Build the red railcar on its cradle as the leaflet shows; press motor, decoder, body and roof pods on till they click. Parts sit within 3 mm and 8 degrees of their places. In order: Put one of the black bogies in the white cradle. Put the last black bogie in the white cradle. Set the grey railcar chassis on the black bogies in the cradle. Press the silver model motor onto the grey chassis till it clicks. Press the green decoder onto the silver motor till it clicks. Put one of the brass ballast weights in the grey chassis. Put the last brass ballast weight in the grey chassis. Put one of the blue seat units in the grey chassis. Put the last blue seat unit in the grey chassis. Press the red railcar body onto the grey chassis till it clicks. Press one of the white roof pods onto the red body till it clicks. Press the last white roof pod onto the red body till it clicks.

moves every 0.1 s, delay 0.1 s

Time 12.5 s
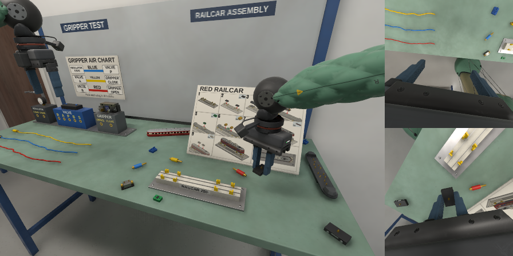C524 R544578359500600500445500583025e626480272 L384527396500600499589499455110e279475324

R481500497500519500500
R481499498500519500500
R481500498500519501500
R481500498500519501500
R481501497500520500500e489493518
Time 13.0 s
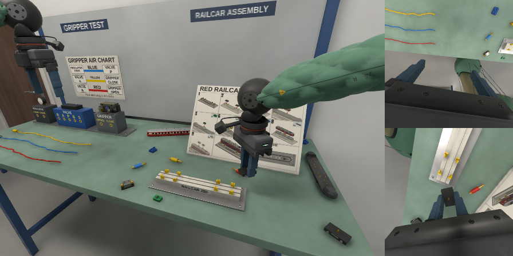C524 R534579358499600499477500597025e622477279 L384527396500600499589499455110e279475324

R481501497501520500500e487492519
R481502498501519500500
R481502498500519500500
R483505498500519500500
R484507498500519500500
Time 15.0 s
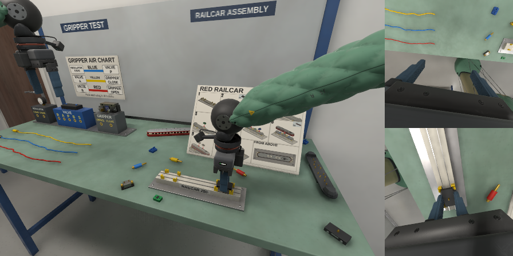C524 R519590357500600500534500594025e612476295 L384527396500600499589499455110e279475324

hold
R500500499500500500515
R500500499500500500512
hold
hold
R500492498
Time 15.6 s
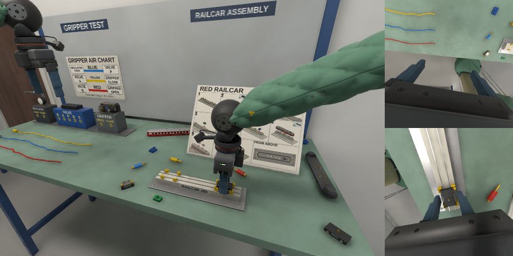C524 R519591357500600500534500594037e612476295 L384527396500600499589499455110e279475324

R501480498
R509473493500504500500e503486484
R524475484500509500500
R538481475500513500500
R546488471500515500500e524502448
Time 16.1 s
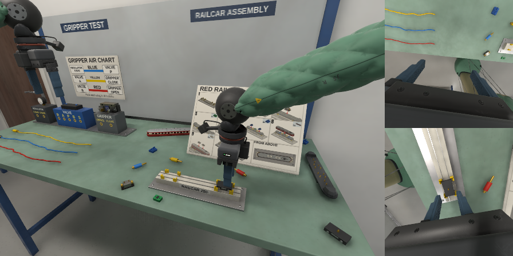C524 R524582355500600500539500592037e615471287 L383527396500600499589499455110e279475324

R547494470500516500504e522504447
R548497470500516500500e521508445
R547498470499515500500e519511446
R547499470499515499500e517514446 L499499499
R547500470500516499500e514516445
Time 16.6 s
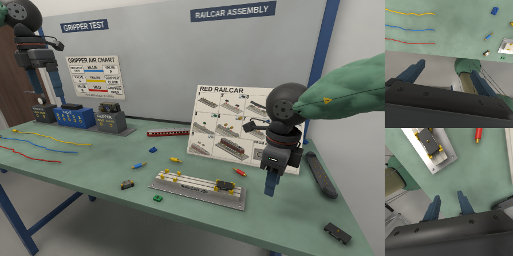C524 R549579341499600500563500577041e629474256 L384527396500600499589499455110e279476324

R549502469500516500500e512520442
R547504470500515500500e513531443
R543509472499514500503e514549448
R534514478499512499500e513554459
R522518486500508499496e507541478
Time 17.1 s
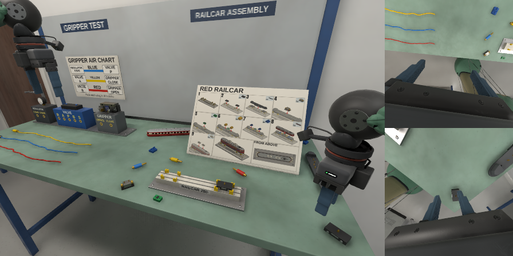C524 R573581327499600500582500558044e637489224 L384527396501600500589499455110e279476324

R509514494500504499500e504521493
R502507498e502511502
Re501503504
hold
hold
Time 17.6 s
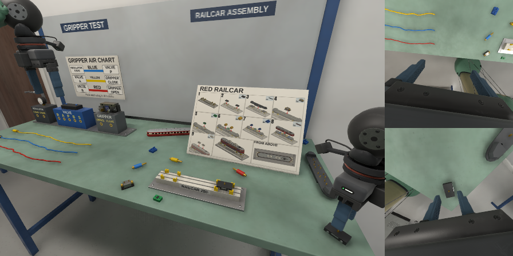C524 R579587324500600500586500551040e640501217 L384527396500600499589499455110e279476325

hold
hold
hold
R501507499e502508503
R501515499e503517504
R501520498
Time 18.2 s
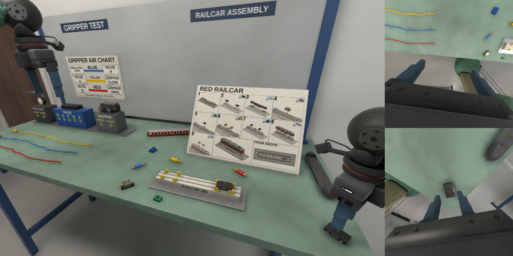C524 R579588324500600500586500551040e640502217 L384527396500600499589499455110e279476325

R501519499
R500515499
R500510499
R500504499
R500501499
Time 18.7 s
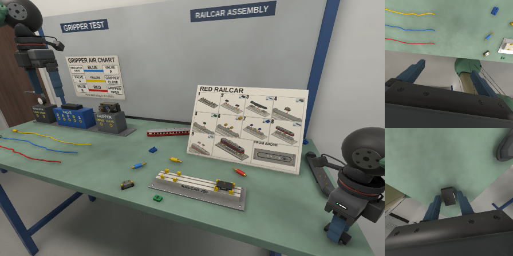C524 R579597324500600500586500551040e641508219 L384527396500600499589499455110e279476325

hold
R500499499500500500476
hold
hold
hold
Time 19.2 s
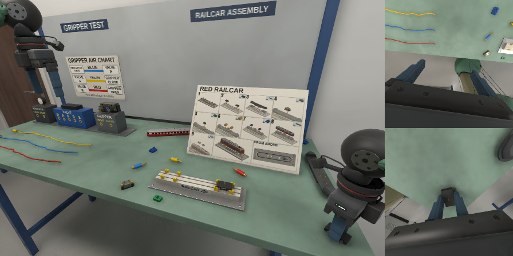C524 R579598324500600500586500551025e641508219 L384527396500600499589499455110e279476325

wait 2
R500489499
R500480499
R500474498
R500475498e499491498
R500483499
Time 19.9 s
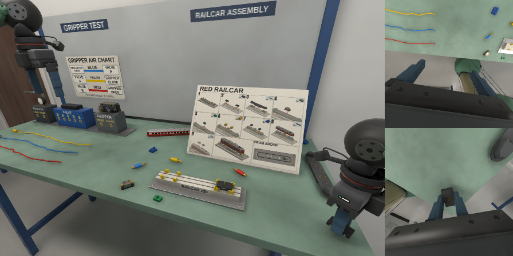C524 R579591324500600500586500551025e640507217 L384527396500600499589499455110e279476324

hold
R500499499
hold
R499497499
R494489502500498500500
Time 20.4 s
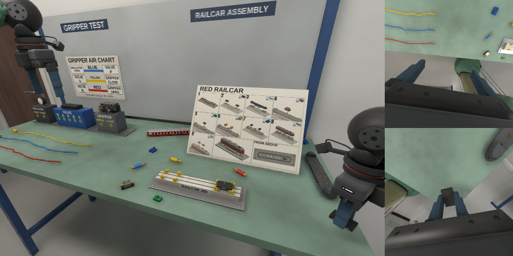C524 R579587324500600500586500551025e640505217 L384527396500600499589499455110e279476325

R486482507500495500500
R472480514500493500500
R459483520500492500500e498477549
R451488525500491500500
R449492526500490500500
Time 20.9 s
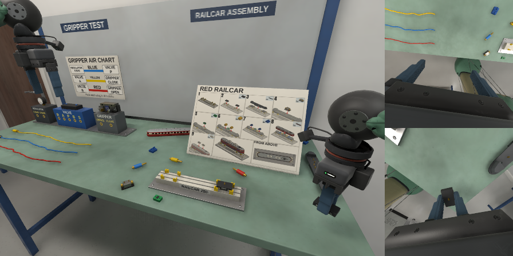C524 R568580329501600500581500558025e639499229 L384527396500600500589500455110e279476325

R448495526500490501500e490483566
R449496526501490501500e486484566
R449498526501490501500e483486566
R449499525500490500500
R449499525500490500500
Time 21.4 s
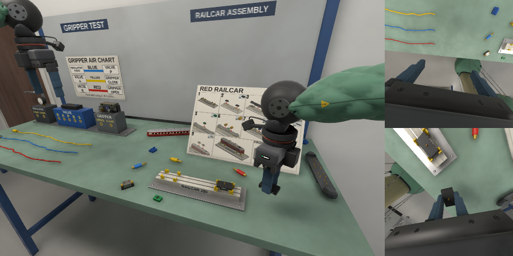C524 R541578342501600500570500572025e632489262 L384527396500600499589500455110e279476324

R449499526501491501500e474495563
R449499526501491501500e471495561
R450498525500490500500e468497560
R449499525500490500500e465500559
R450499525501490501500e465500553
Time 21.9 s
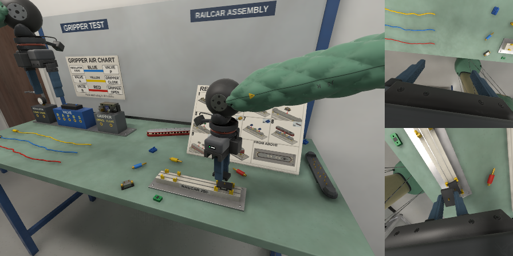C524 R513578355501600499556500583025e616485294 L384527396500600499589500455110e279475324

R450501525501490501500
R449503526501490501500
R452506525500491500500
R457509522500492500500e463510542
R470514514501494501500e473511530
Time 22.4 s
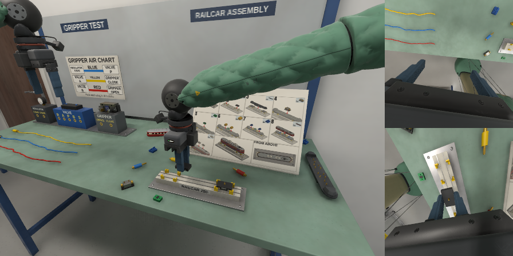C524 R487580368501600499540500592025e596486320 L383527396500600499589500455110e279475324

R485517506501496501500
R496512501
hold
hold
hold
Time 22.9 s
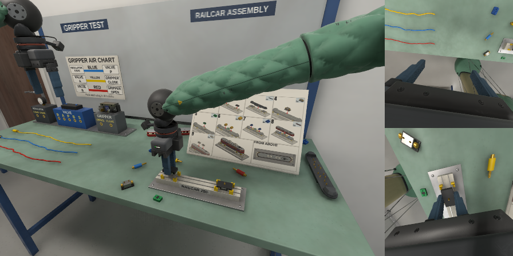C524 R478586372500600500534500594025e589490328 L384527396500600499589500455110e279475324

R500502499
R501506499
R501507499
R501505499
R501504499
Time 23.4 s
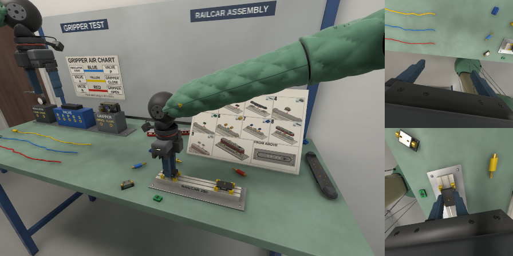C524 R478588373500600500534500594025e589491328 L383527396500600499589499455110e279475324

R500503498
R500502498
R500502498
hold
hold
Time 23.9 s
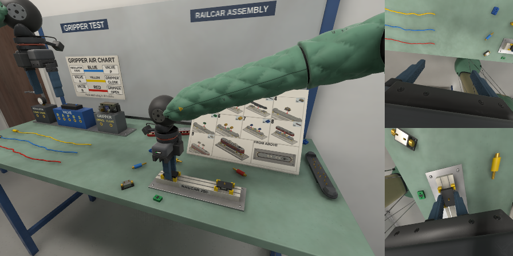C524 R478591373500600500534500594025e588493329 L384527396500600499589499455110e279475324

hold
hold
R500499499500500500514
R500499499500500500512
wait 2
R501492498
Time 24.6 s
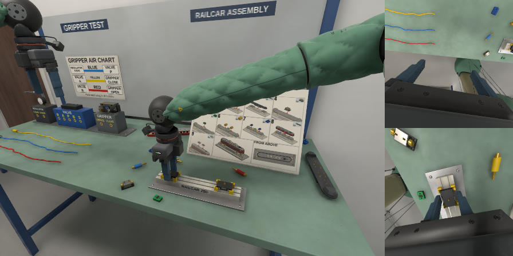C524 R478591373500600500534500594037e588493329 L384527396500600499589499455110e279475324

R501481498
R509474498500496500500
R525474498500489499500
R540479498500484498503e521491476
R548486498500483498500
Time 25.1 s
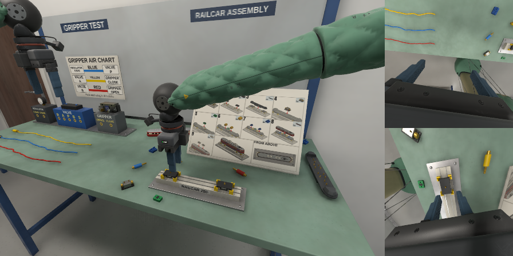C524 R484581372501600500525500597037e592489324 L383527396500600499589499455110e279475324

R552491498499482497507
R552495498499482497500
R553496499500482497504e525504470
R553498498500482498500e525504468
R552498497500482498504e523504469
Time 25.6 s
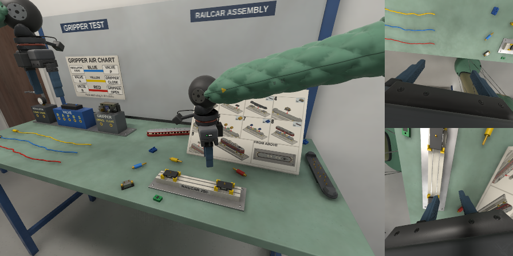C524 R512578373506600501492500600048e608488307 L384527396500600499589499455110e279476324

R551498498501482497500e521505470
R553498498501482497500e521506468
R552499498501482497500e519508469
R553499499501482497500e518507469
R552499499501482498500e516506469
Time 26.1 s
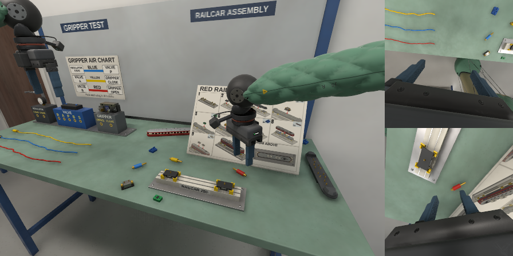C524 R539578374509599504460500592052e621490289 L384527396500600499589499455110e279476324

R551498498501482498500
R550498498501482498500
R551499499502482498500
R552499499502482497500
R552499498502482498500e510507471
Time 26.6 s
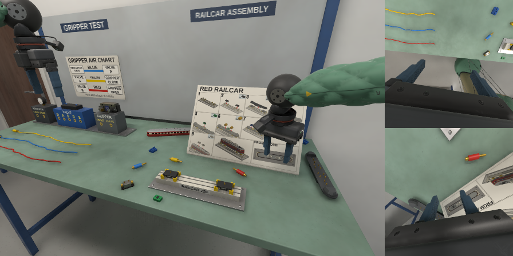C524 R566578375510599510432499574052e631494270 L384527396500600499589499455110e279476324

R551499499502482498500
R552501499502482498500
R551503498502482498500
R550505498502483498500e506511479
R547507499502483499500e505510482
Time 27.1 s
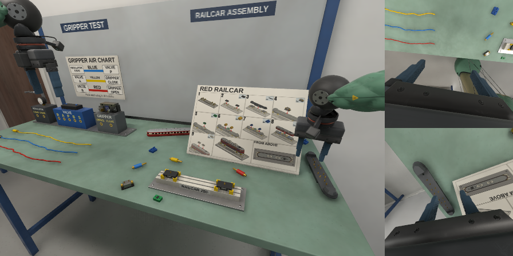C524 R592579376509598516412500548052e636499254 L384527396500600499589499455110e279476324

R537512499502486499500e504511487
R523516498502491499500
R509514499501495499500
R503506499
hold
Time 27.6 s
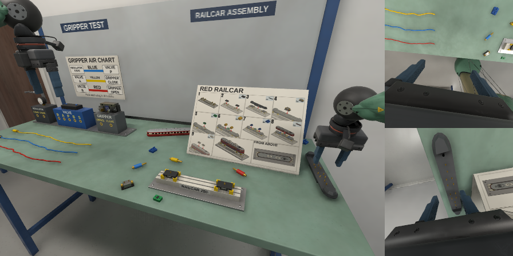C524 R606586376506598520405500531052e638504247 L384527396500600499589499455110e279476324

hold
hold
R498505504
R496513508
R496519507
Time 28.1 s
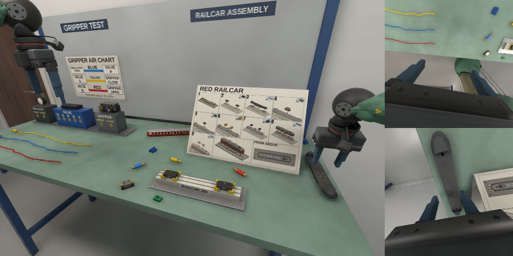C524 R605587377507598520405500531052e638504248 L384527396500600500589499455110e279476324

R498520504
R499516500
R500511498
R500505498
hold
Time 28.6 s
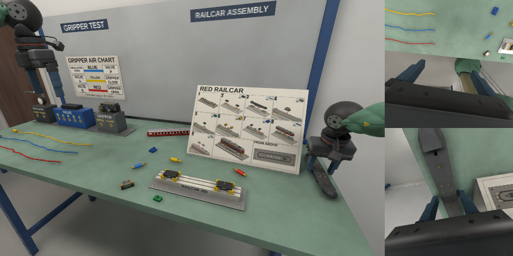C524 R604596379507598520405500531052e638508252 L384527396500600499589499455110e279476324

hold
R500499499500500500476
hold
hold
hold
hold
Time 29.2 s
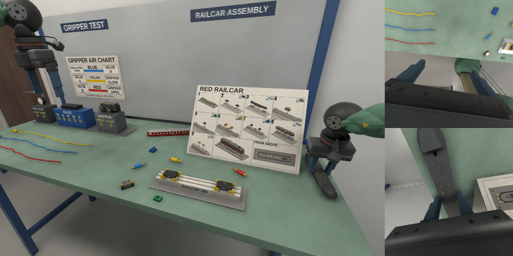C524 R604596379507598520405500531037e638508252 L384527396500600499589499455110e279476324

hold
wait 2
R501489497e499494502
R502479495
R504472493
R505473490
